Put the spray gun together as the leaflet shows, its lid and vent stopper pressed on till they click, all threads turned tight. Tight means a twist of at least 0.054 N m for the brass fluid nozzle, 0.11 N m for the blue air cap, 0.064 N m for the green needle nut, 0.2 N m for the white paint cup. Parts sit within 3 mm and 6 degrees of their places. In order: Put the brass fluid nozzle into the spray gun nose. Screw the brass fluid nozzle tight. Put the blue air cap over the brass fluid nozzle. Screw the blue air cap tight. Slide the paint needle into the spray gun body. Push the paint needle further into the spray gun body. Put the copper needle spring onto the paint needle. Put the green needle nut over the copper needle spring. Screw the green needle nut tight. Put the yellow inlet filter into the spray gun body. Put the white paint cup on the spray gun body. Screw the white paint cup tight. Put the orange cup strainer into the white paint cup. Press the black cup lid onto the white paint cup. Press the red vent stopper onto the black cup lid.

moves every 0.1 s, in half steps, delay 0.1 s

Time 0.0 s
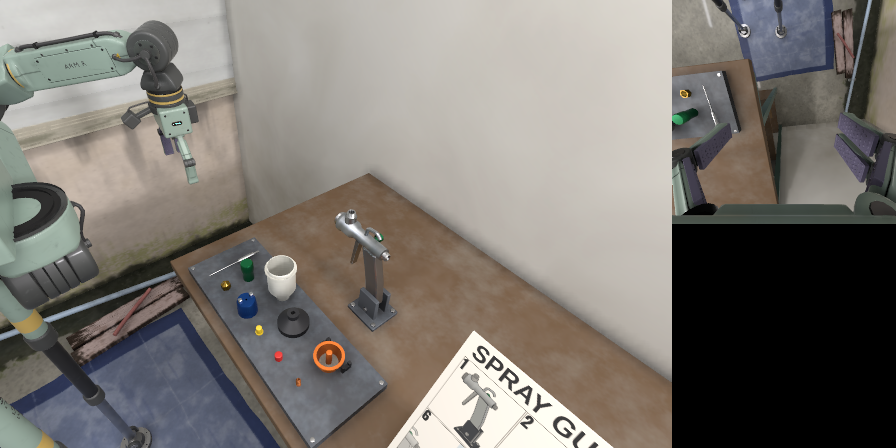C542 R424621422500600500446500584120e337583411

hold
R500494500
R500480500e500482500
R500466500e500464500
R500458500e500454500
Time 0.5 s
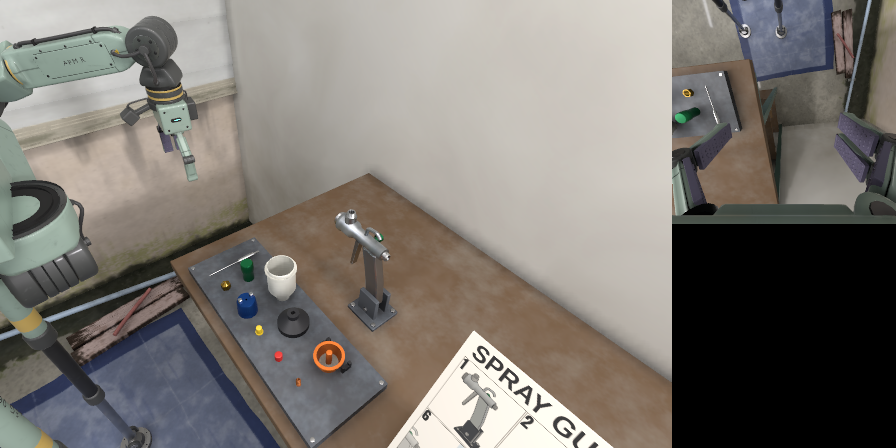C542 R424618422500600500446500584120e337582411

R500464500e498460500
R500476500e500474500
hold
hold
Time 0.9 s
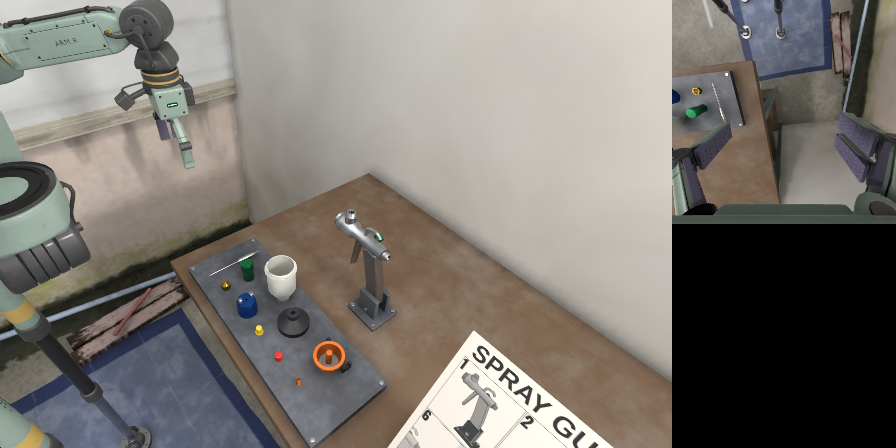C542 R424612422500600500446500584120e337574411

hold
hold
hold
Re502516512
Re507530521
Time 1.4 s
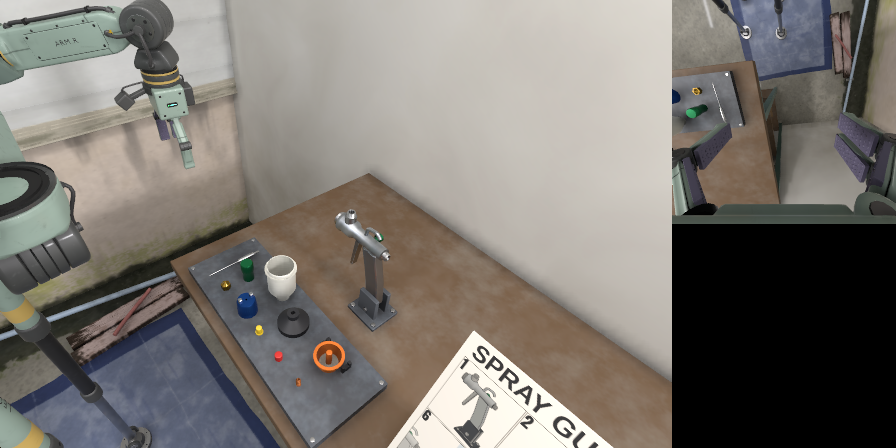C542 R424612422500600500446500584120e337574411

hold
hold
hold
hold
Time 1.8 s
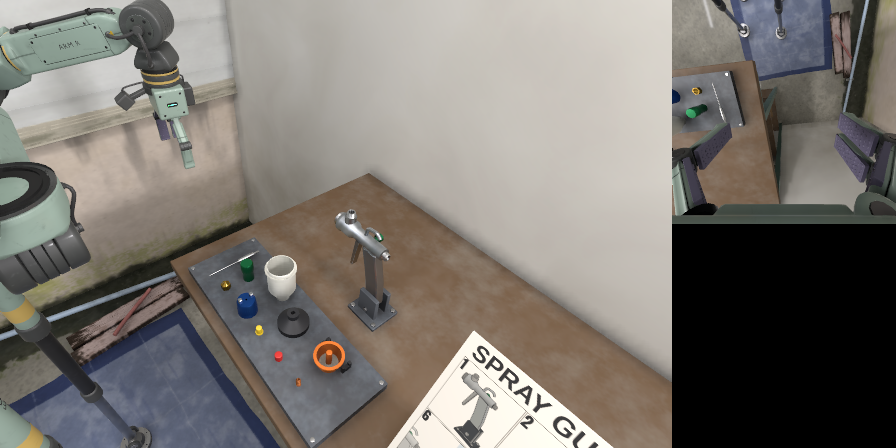C542 R424612422500600500446500584120e338578414

hold
B499498500
B496493501
B491486501
B487478502
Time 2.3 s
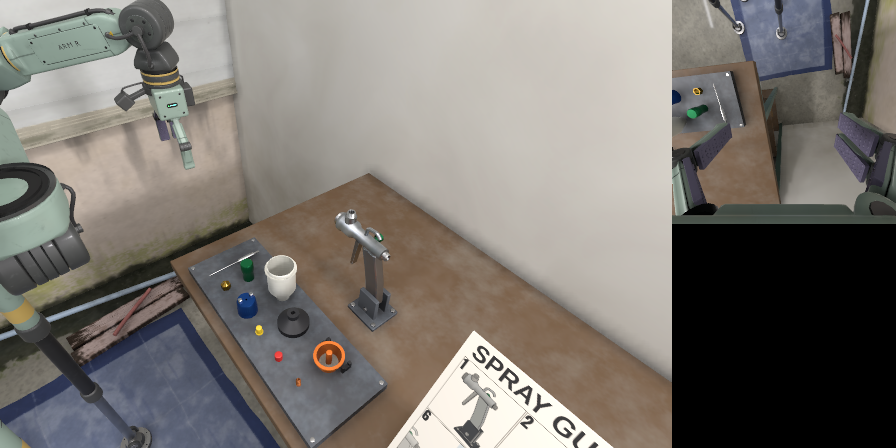C542 R424612422500600500446500584120e338578413

B484472502
B481467503
B478464503
B476460504
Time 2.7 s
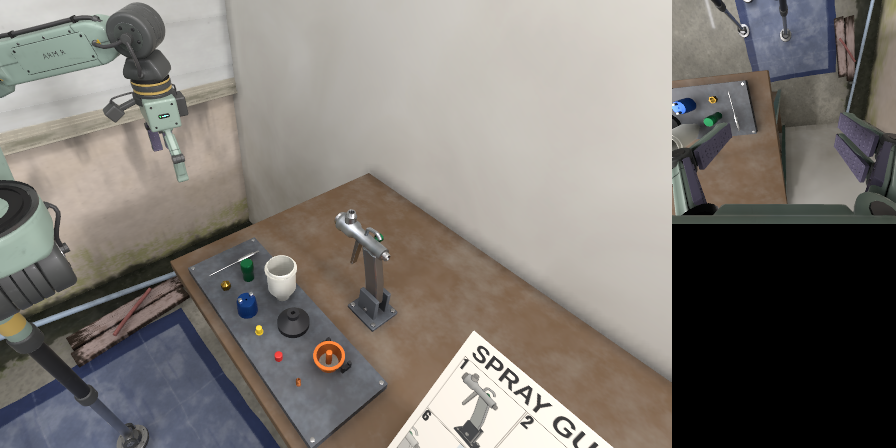C542 R424612409500600500445500584120e338578400

B475458504
B475458504
B476459503
B476460503
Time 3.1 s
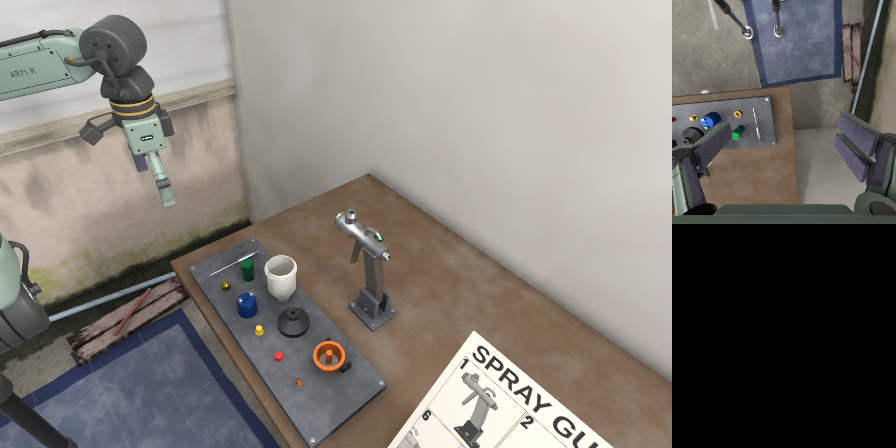C542 R424612390500600500444500583120e338578380

B478462503
B480466503
B483472503
B487478502
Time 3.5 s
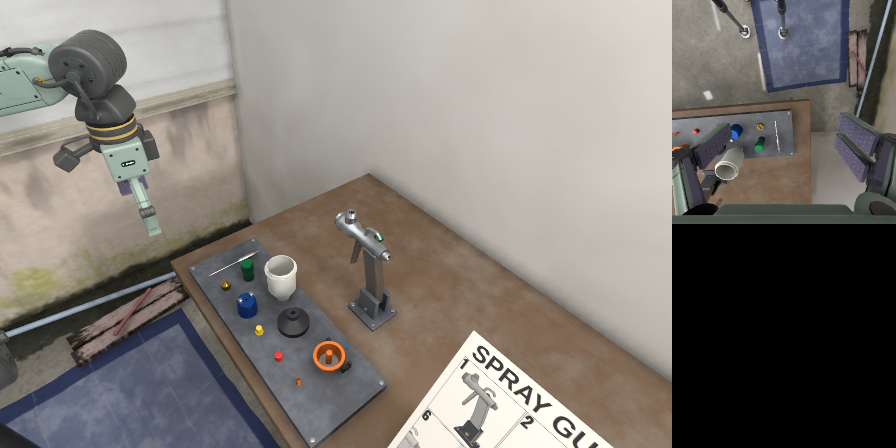C542 R424612372500600500444500583120e338578362

B491484502
B495491501
hold
hold
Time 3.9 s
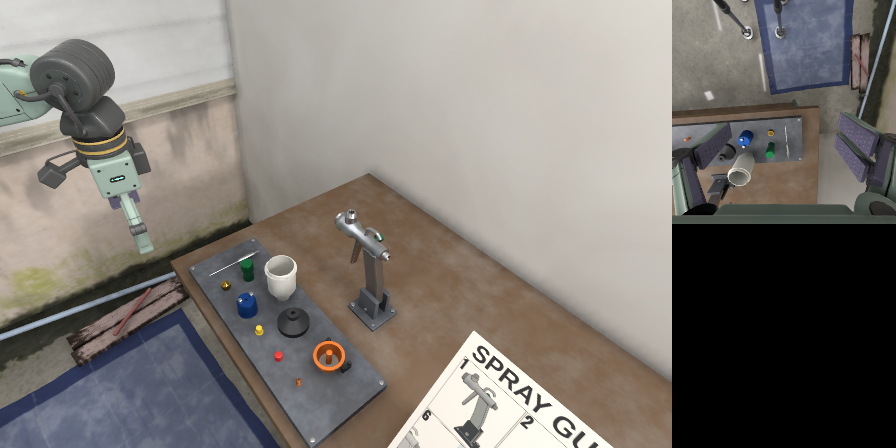C542 R424612364500600500443500582120e338578353

hold
hold
hold
R517518505500504500460
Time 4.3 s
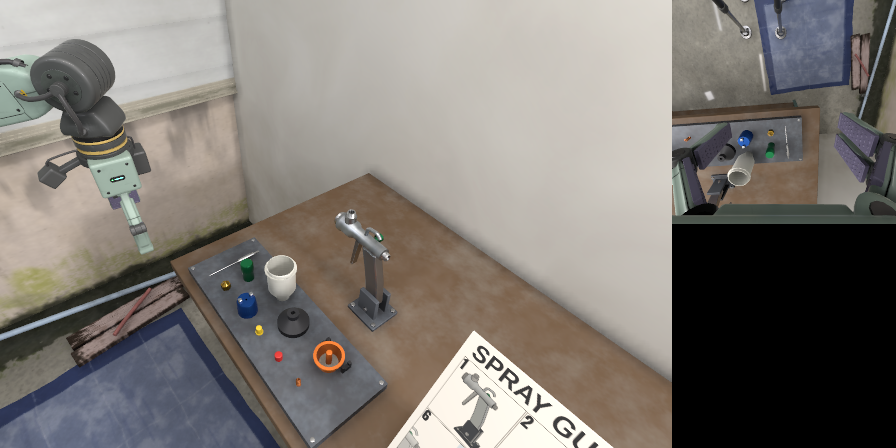C542 R424612365500600500443500582120e338578354

R537540510500510500460
R557562513500520500460
R568574517500526500460e553526549
R574580518500532500460e562532553
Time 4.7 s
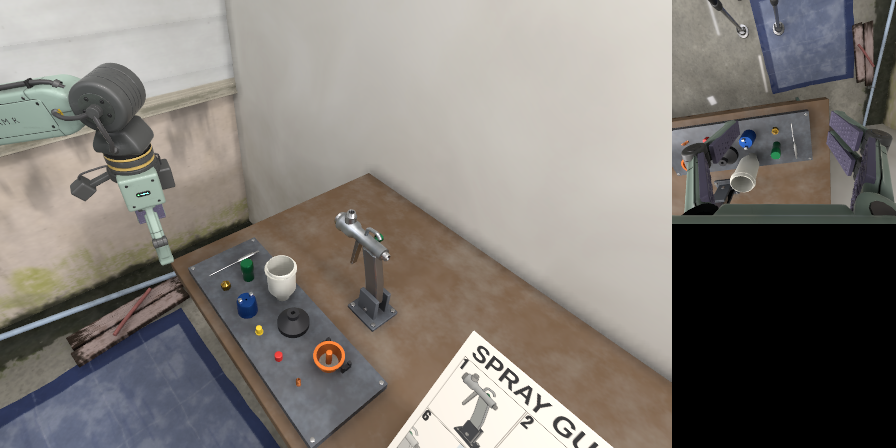C542 R432621367500600500452500588102e343581359

R574582518500534498460e563536549
R572582516500532498460
R563574514502526498460
R545564511502520498462
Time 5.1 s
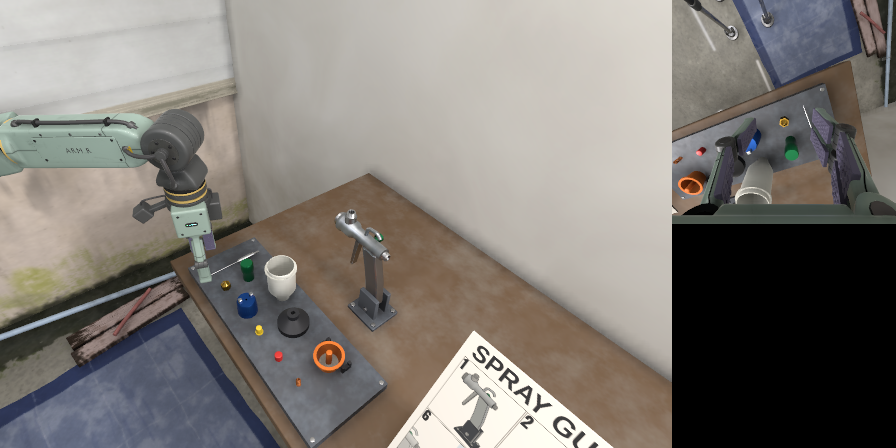C542 R447638371499600499472501596065e356588370

R527548507502512498500
R512528504500506498500
hold
hold
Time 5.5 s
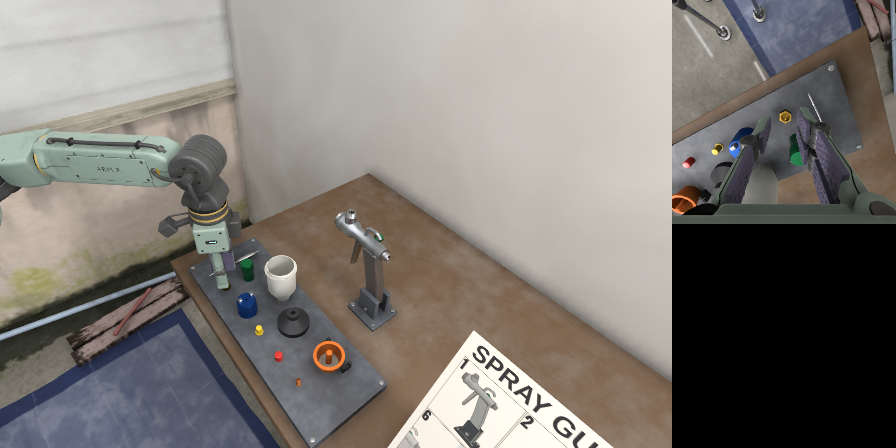C542 R452647372500600499480500598031e362594374

hold
R502514502502504500500
R502528502502508500500e500508502
R500534502
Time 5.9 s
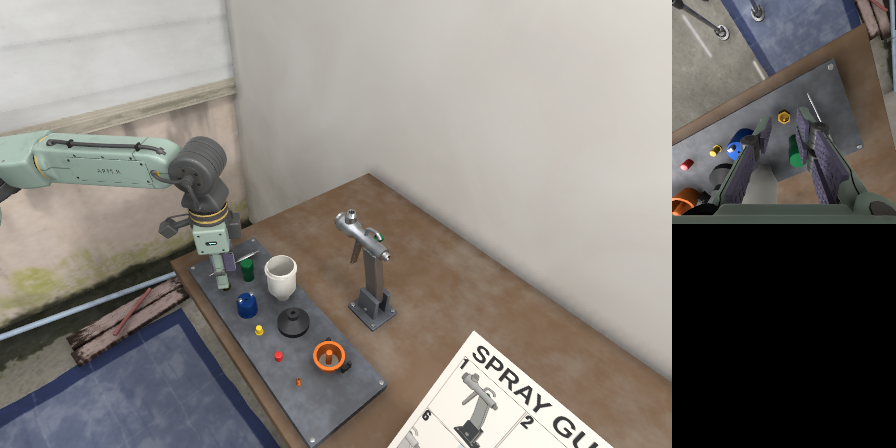C542 R452648372500600500482500598032e362594374

R498528502
R500522500
R500514500
R500508500
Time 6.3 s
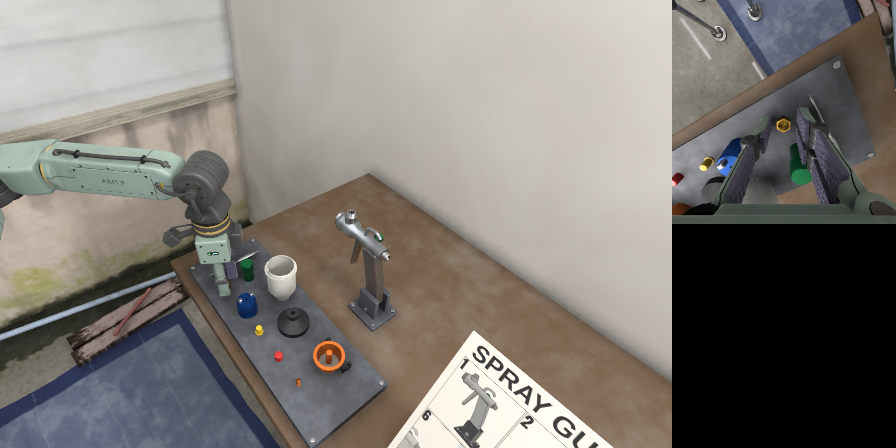C542 R452654372500600500484500599032e362597374

R500502500
hold
R500500500500502500477
R500500500
hold
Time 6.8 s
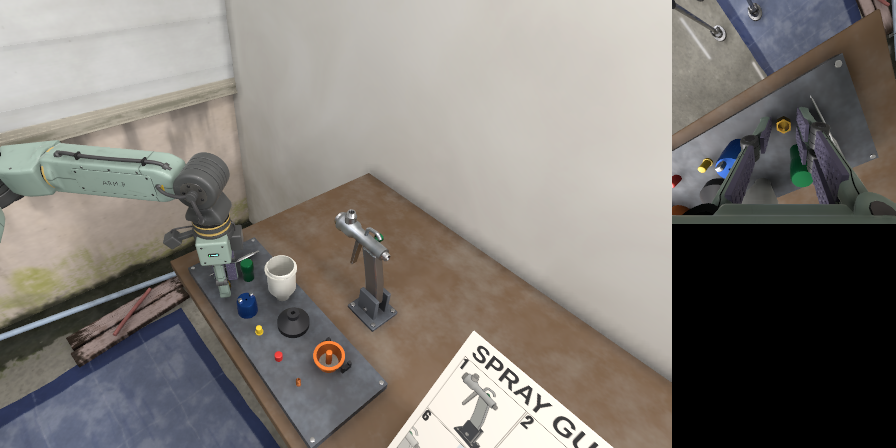C542 R452654372500600501484499599031e362597374

hold
hold
hold
hold
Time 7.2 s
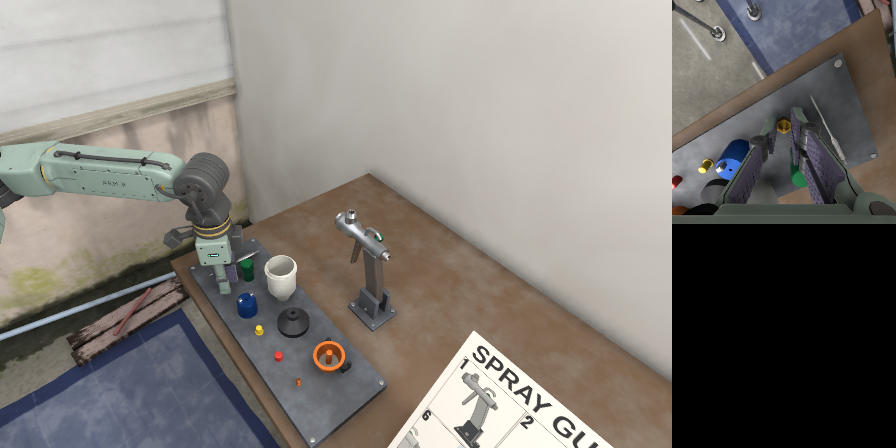C542 R452654372500600501484500599016e362597374

hold
R500498500
R500492500
R500482500
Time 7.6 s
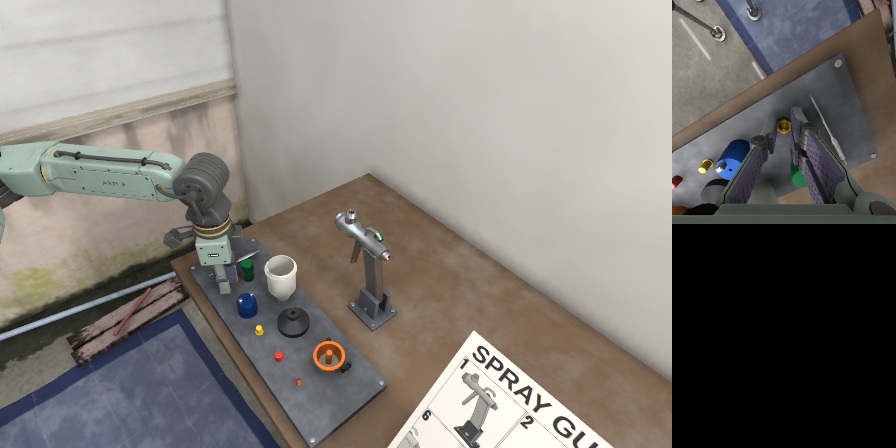C542 R452654372500600501484500599016e362597374

R500470500
R500462500
R500472500
hold
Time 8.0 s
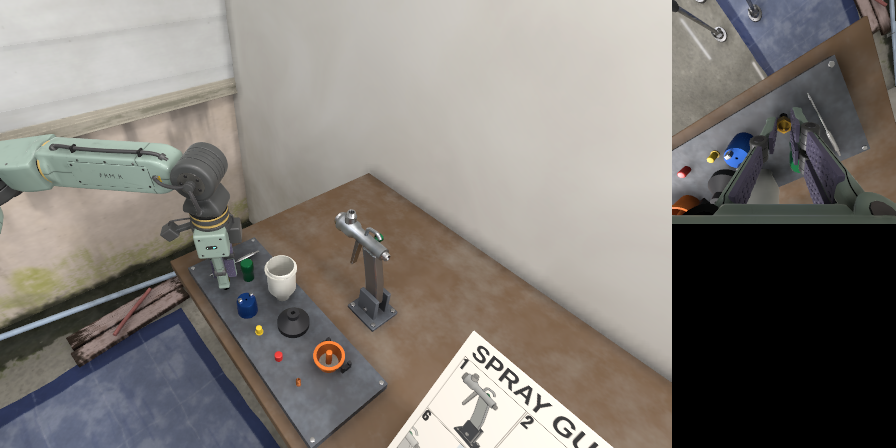C542 R452649372500600501484499599016e362595374

hold
hold
hold
R509476506489486494500e496494497
R522450512478472486500
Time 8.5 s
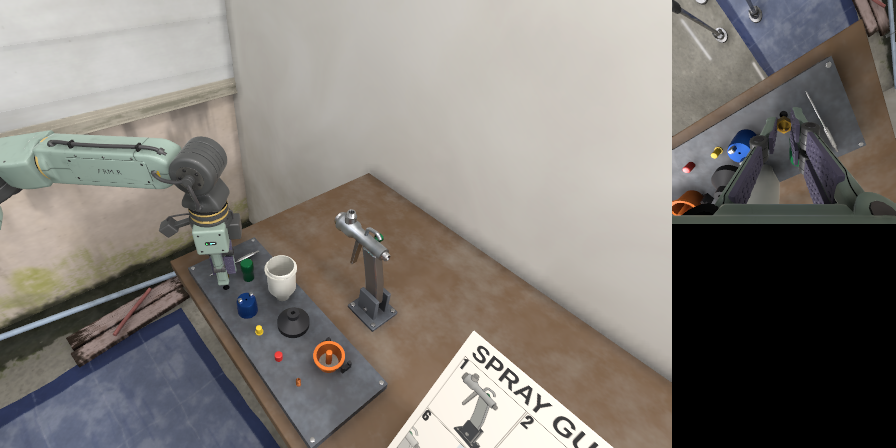C542 R452647372500600501484500599016e362594374

R539432523461454477500
R554434529446442473500
R562442532435438475500e511540510
R564448533431438478500
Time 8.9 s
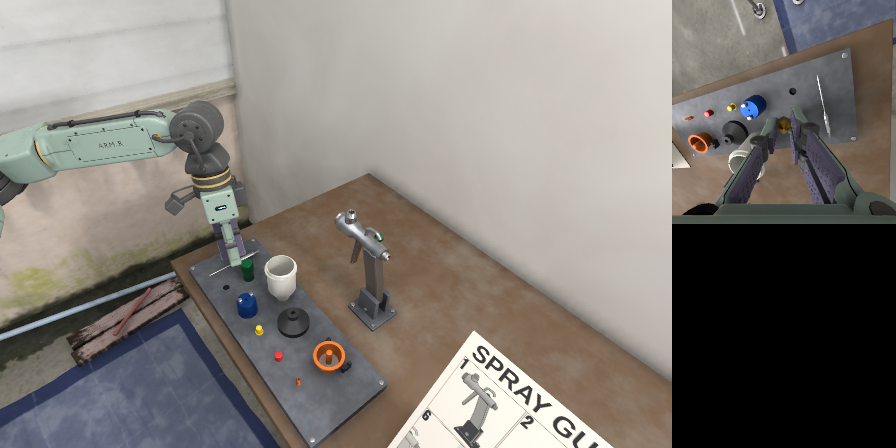C542 R459636376517596478459527587016e362597374

R562456532428442484500
R561462534423446489500
R563470535420452495500e544554515
R567476537415458500500e551552512
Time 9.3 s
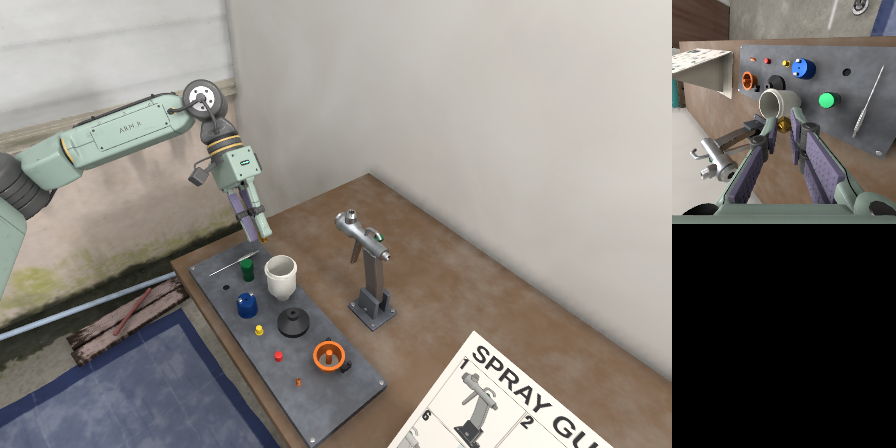C542 R472626383543572446437567539016e368607377

R568484540412466504500e571574512
R572492542412472506500e592608505
R576500541416480506500e608616493
R578506533424488508500e612594484
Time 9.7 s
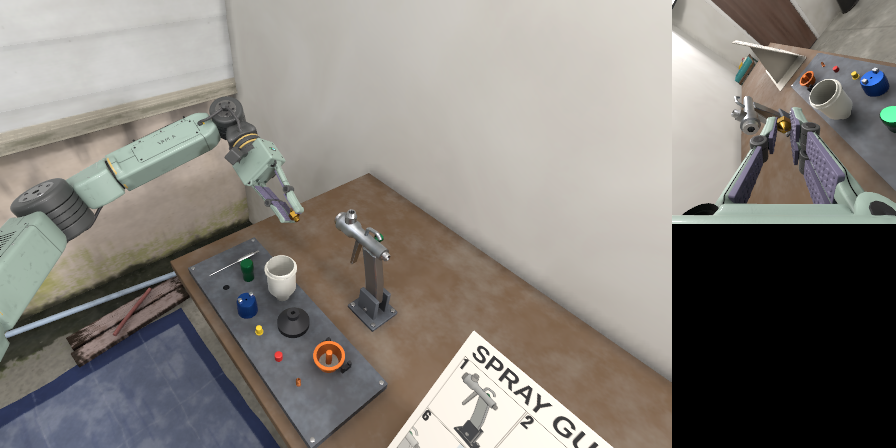C542 R486622392560532426433571477016e383623380

R571506512442494507500e590564482
R556504493465496504500e555544485
R530500489484498501500
hold
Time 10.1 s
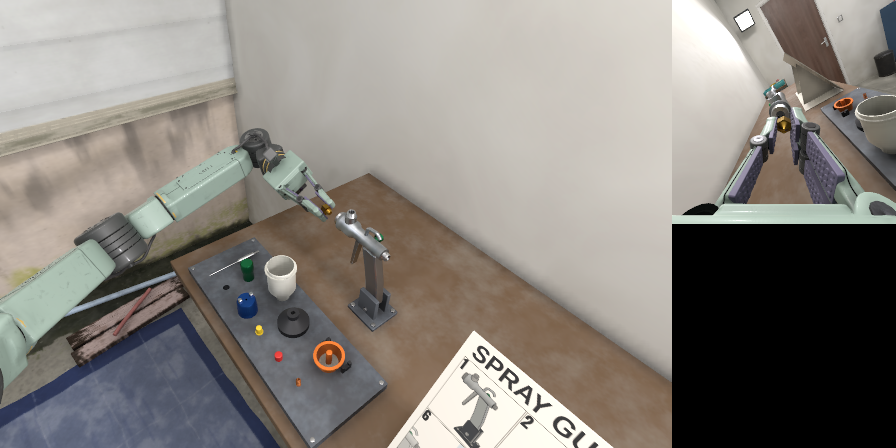C542 R500623396563502423433551446016e401637377

hold
hold
R503498496502498500500
R508498491504498503500
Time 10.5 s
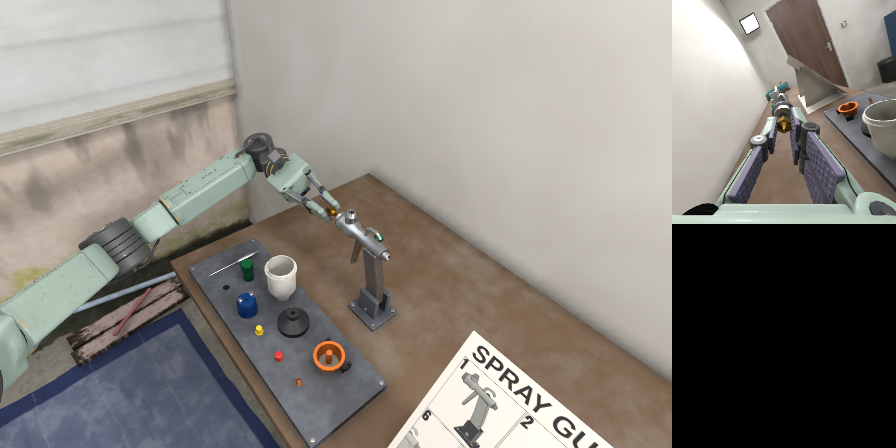C542 R501623395564500423433550445016e402638377

R508498489
R508500489
R508500489
R508500491
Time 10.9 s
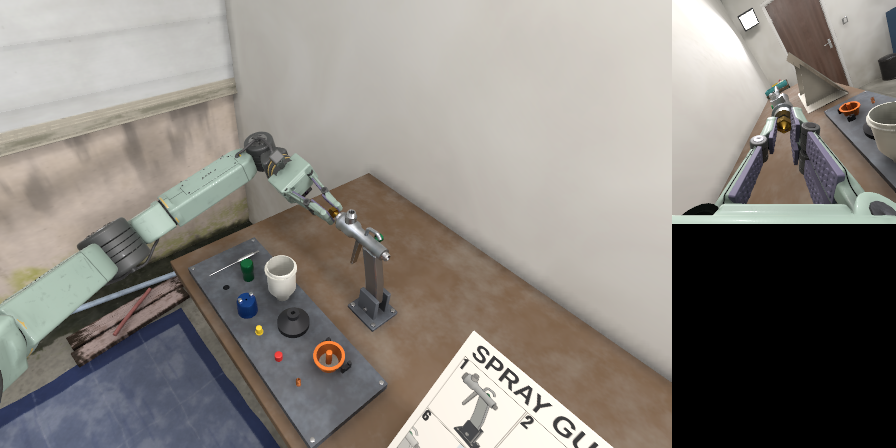C542 R503622393564502423433550445016e401639377

R508500491
R508500491500500498500
R505500493510500487500
R503500496518500477500
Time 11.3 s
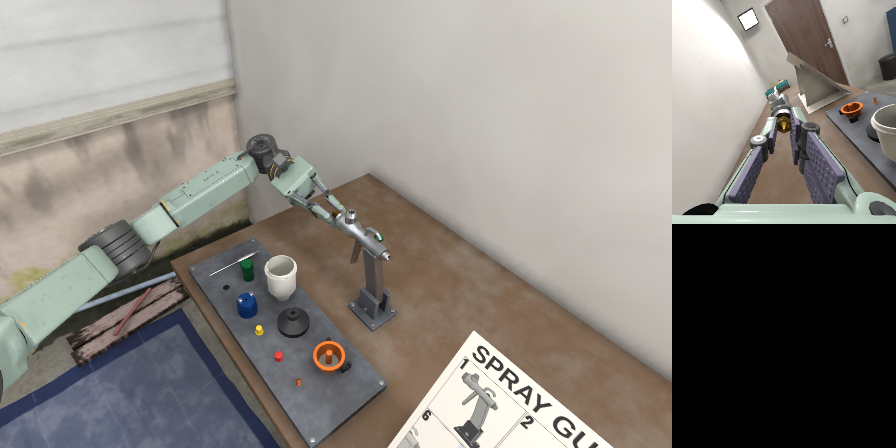C542 R504622392564502423433550445016e402640376

R503500496523500469500
R502500498526500468500
R502500498526500468500
R502500498525500470500e502504498
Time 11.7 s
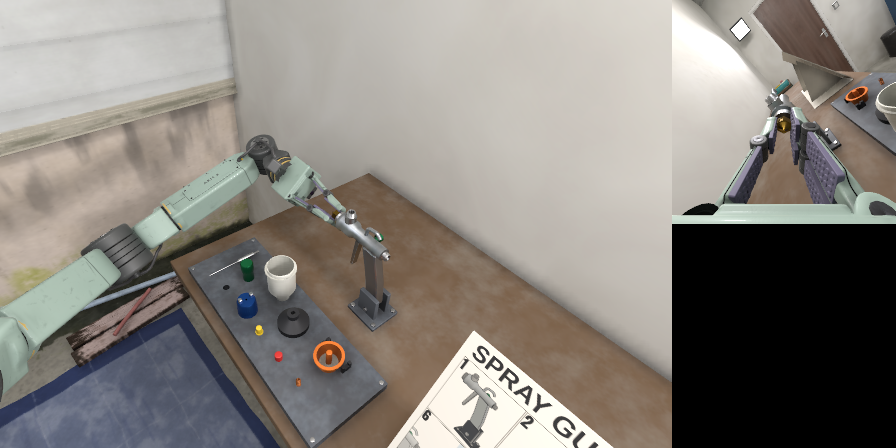C542 R504622392565502424444570454016e403642376

R500500500525500470500
R500500500523500471500
R500500500515500480500
hold
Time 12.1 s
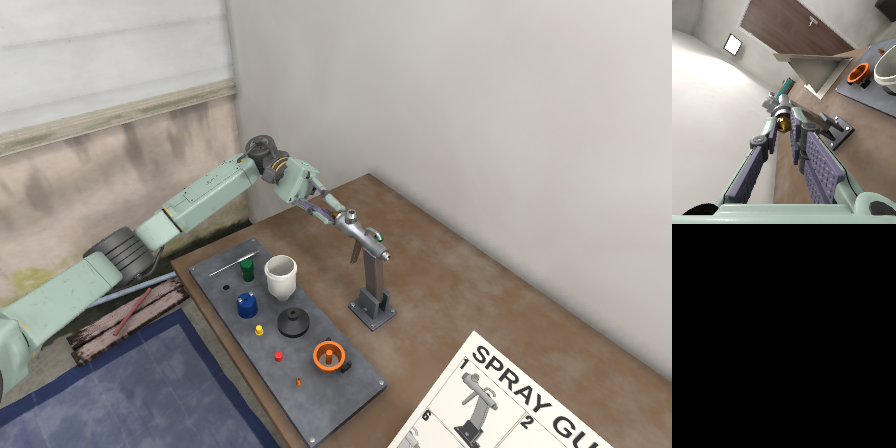C542 R504622391565501424461586468016e403643375

hold
R500498502
hold
R497498504
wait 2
R500500502500500500510
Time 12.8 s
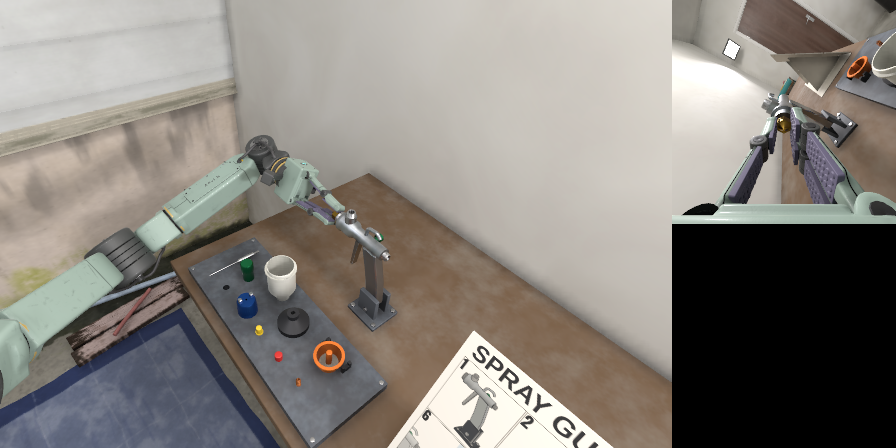C542 R504622391565501424464588470016e404643375

hold
hold
hold
R493488493492500509500
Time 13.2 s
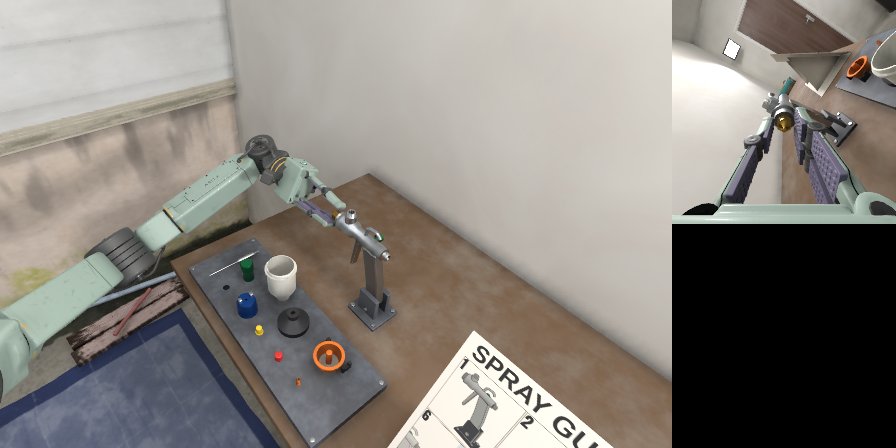C542 R504622392565501424464588470026e404643375

R481466479480500523500
R486470484472500536500e472486508
R510498504469500540500
R529526521467500541500
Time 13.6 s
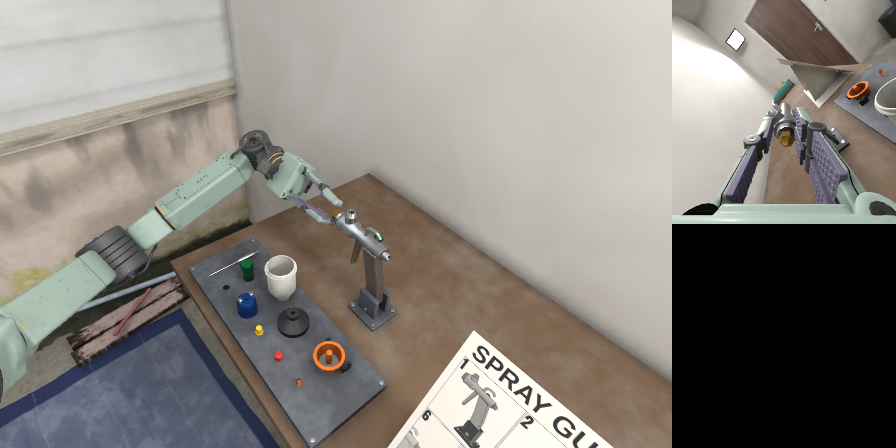C542 R502618389565502424449575458027e400643375

R534546526465500541500
R520540515475498530500
R498524498488498514500
R482500485
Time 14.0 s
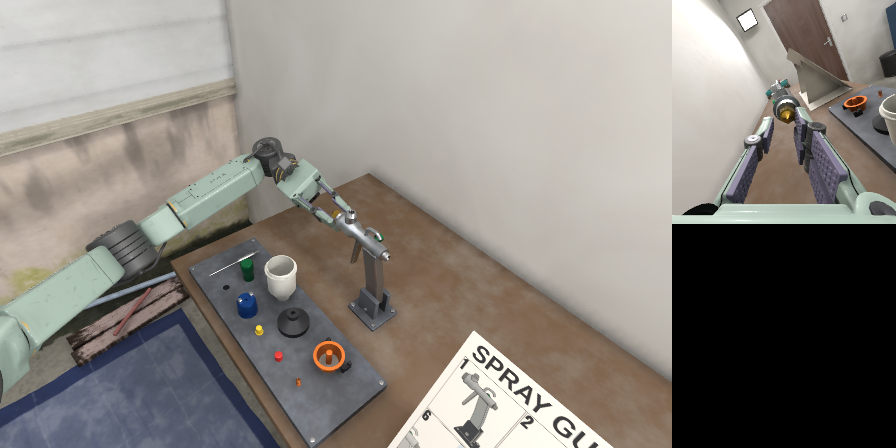C542 R507625393564502423433551445026e405639376

R475474482
R482454487e473490506
R489444490
R502466502
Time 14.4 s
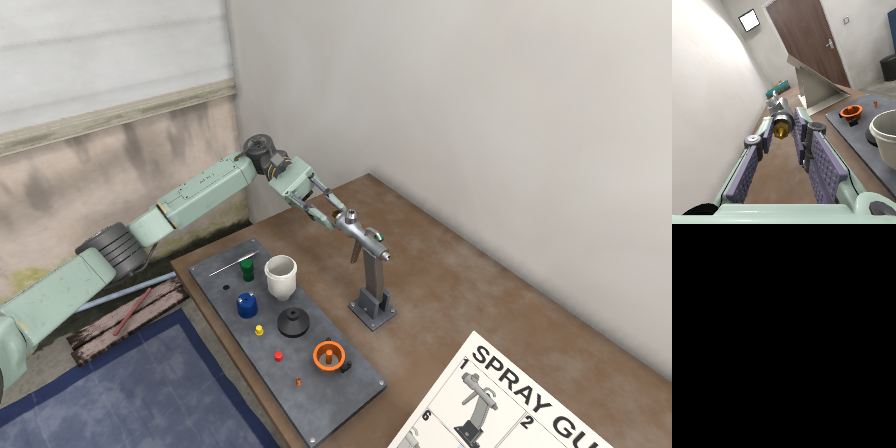C542 R503620390565501424433550445026e400641376

R514508512
R521542518500500500500
R525552522
R518544515
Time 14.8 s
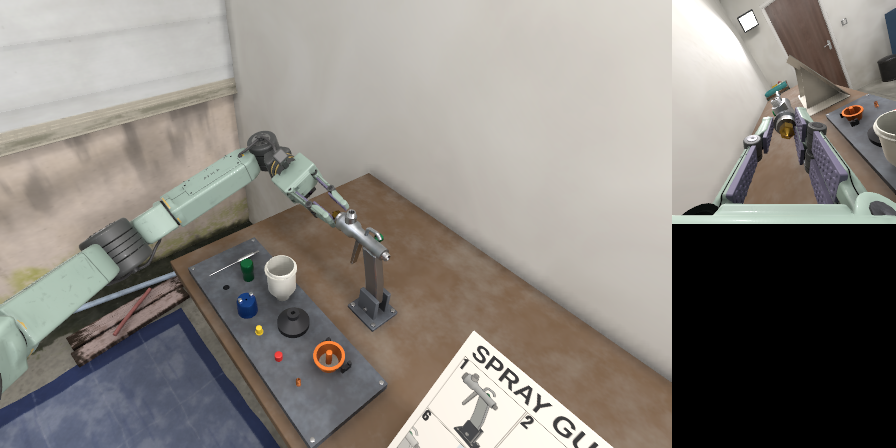C542 R505622392564502423433550445026e403639377

R498526500
R484500487
R477474482e463504502
R482454485e473490506
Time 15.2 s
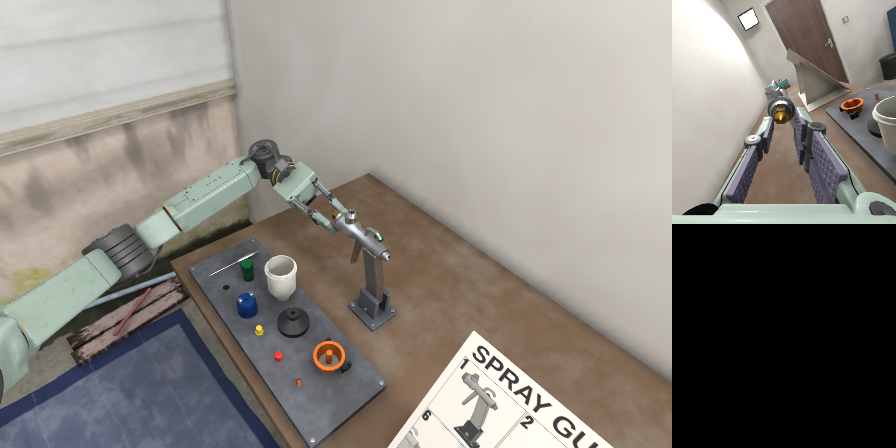C542 R504625391565501424433550445026e403641376

R489446490e489480508
R502464500
R514506512
R521542518
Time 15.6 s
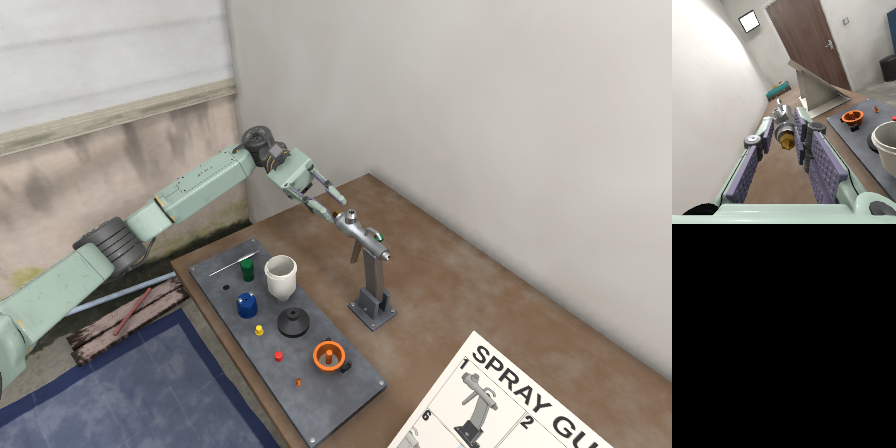C542 R503617390564502423433550445027e400638377

R527554523
R516544515
R498526498
R484500487
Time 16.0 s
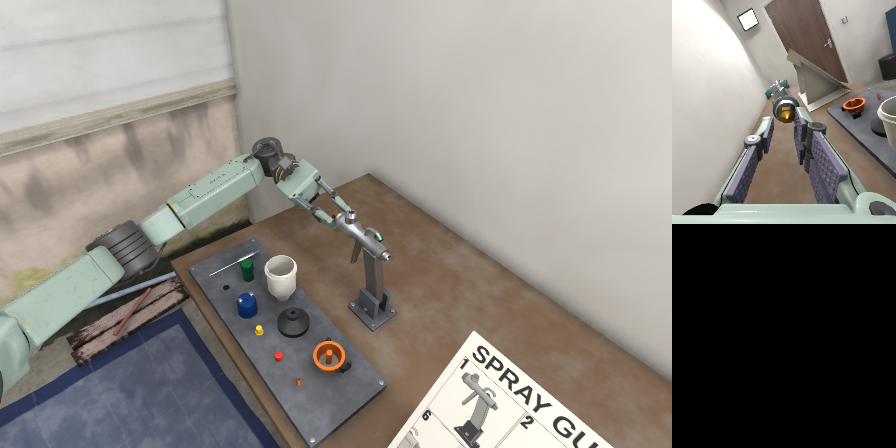C542 R506626393564501423433550445026e405639376

R477474482e463504502
R482454485
R489446492
R502464500
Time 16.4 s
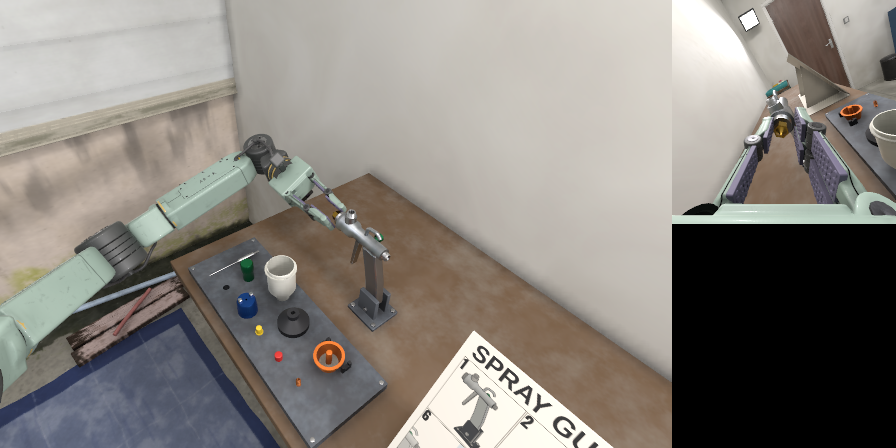C542 R503620390565502424433550445026e400641376

R514506512
R521542518
R527554523
R516544515
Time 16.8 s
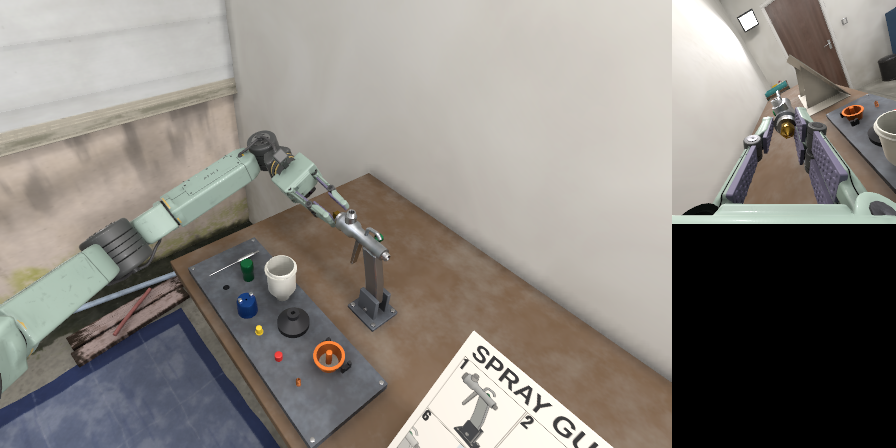C542 R505622392564502423433550445026e403639377

R498526498
R484500487e470512499
R477474482e463504502
R482454485e473492506
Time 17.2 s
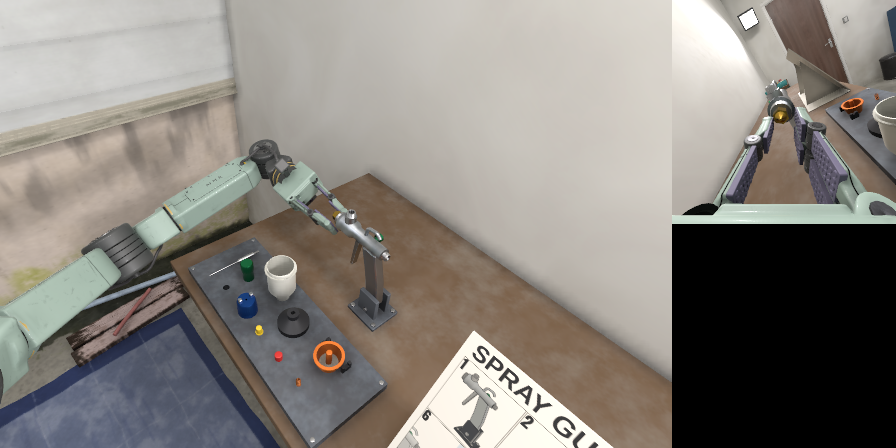C542 R504625391564502424433550445026e403641376

R489446490
R502464500
R514508512
R521542518
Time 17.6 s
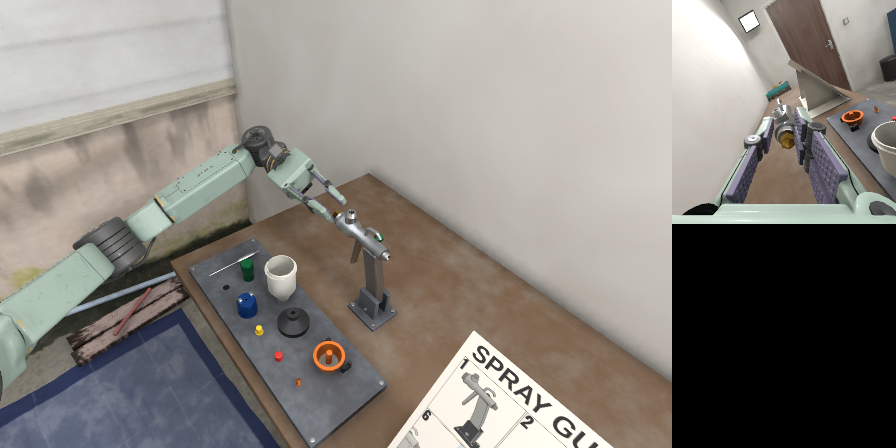C542 R503617390564502423433550445027e400638377

R527554523
R516544513
R496526497
R484500487
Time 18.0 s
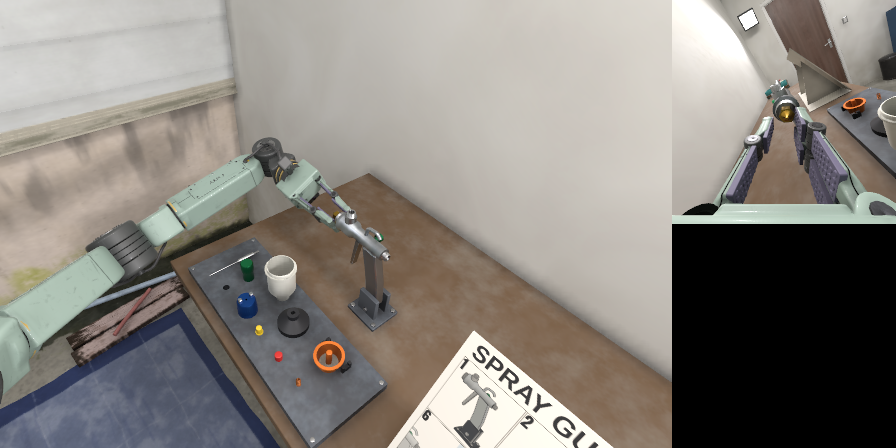C542 R506626393564501423433550445026e405640376

R477472482e463502502
R482454485
R489446490
R502464500
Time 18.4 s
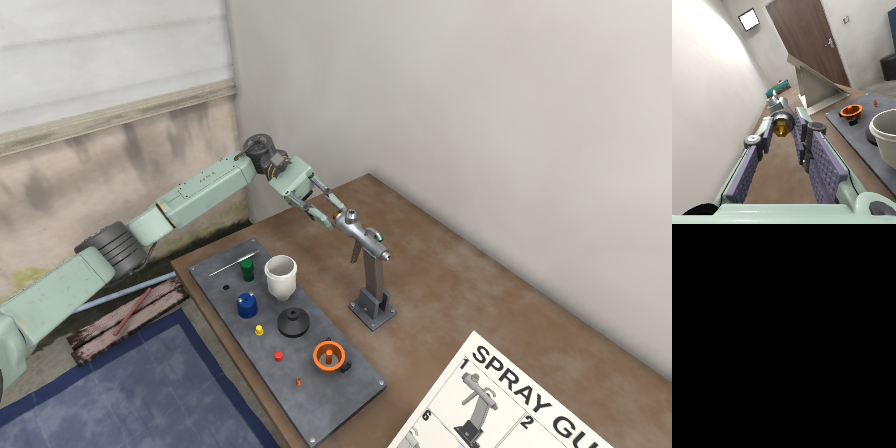C542 R503620390565502424433550445026e400640376

R514506512
R521542518
R528560525
R521554518
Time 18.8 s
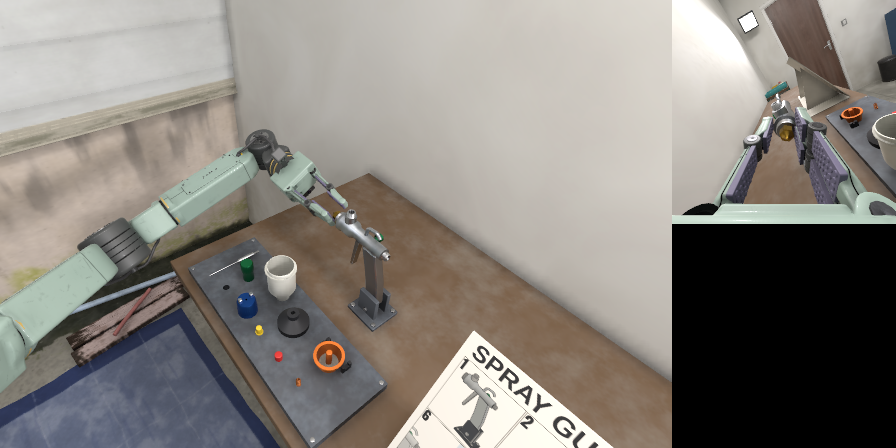C542 R504621391564501423433550446027e402639377

R500530500
R486504488
R477474482e463502504
R482454485
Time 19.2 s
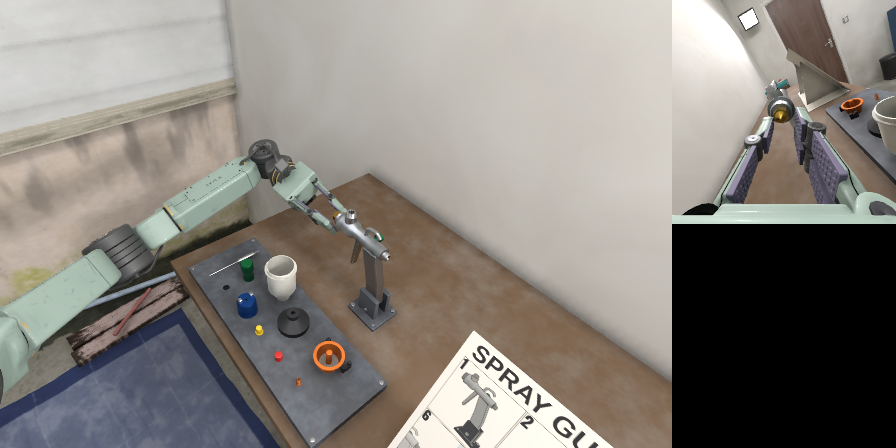C542 R504625391565502424433550445026e403641376

R488438488
R500462498
R514510512
R521542520
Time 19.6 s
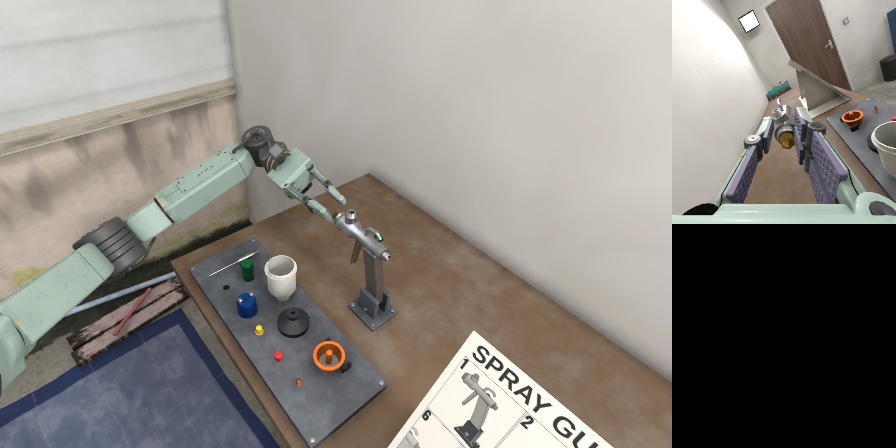C542 R503617390564502423433550445027e400638377

R528556525
R520542515
R499508496
R487488490
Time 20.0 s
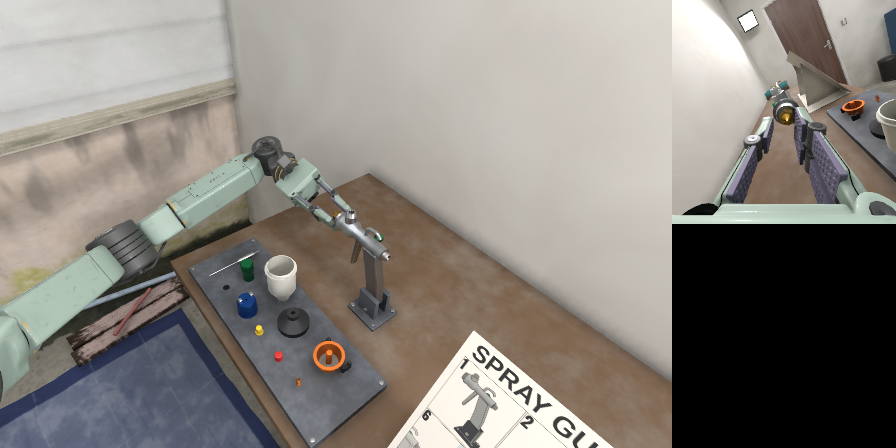C542 R506624393564501423433550445026e405639376

R489488492
hold
hold
R500500500
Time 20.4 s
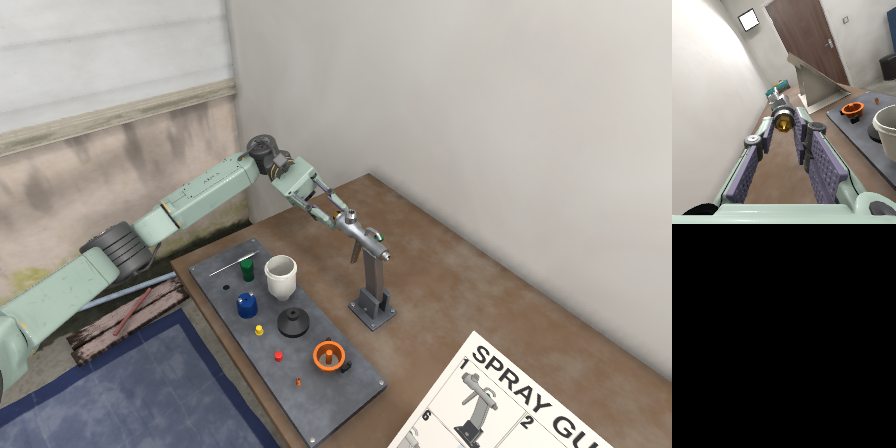C542 R504622391564502423433550445026e402640376

R496484497
R491460490500500502500
R495466493
R505502505e515504496
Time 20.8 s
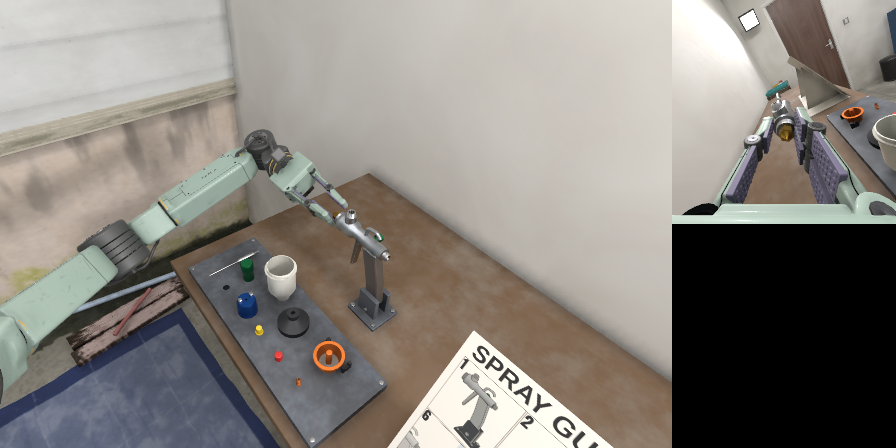C542 R503618390564502423433549445027e401640376

R519534517
R527552523
R518548515
R500532500
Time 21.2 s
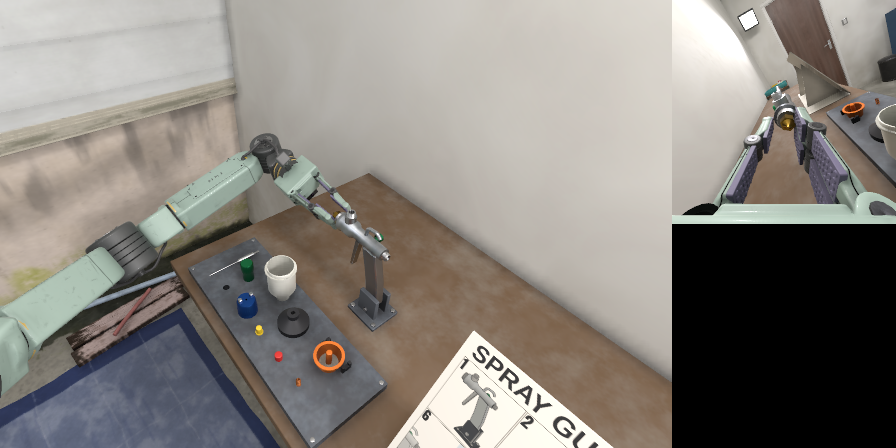C542 R506623392563501423432549446027e405640376

R486506488
R477474480
R482452485
R488438488
